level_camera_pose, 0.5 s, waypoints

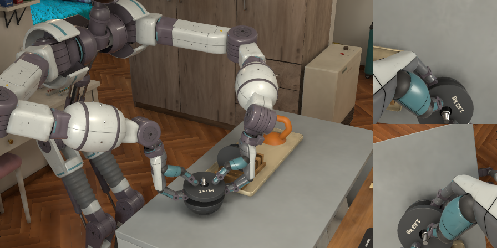R -17 915 1377, 85 50 16, -49 87 -9, 18, tips 21 38 153, 34 78 154, 9 75 154. L 79 917 1397, -86 48 -16, -47 -88 -10, 12, tips 24 -42 152, 30 -76 155, 6 -73 154. Base. Camera 1004, -1 45 89, 100 3 0
R496729594585550516451587491018t500500500i500500500m500500500 L520729599414548484453412490012t500500500i500500500m500500500 B500500500

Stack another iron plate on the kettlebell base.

R492729594579560514441580489017t500499500i499495498m499503500 L523731599423562485439422488005t500501500i500499500m499498500
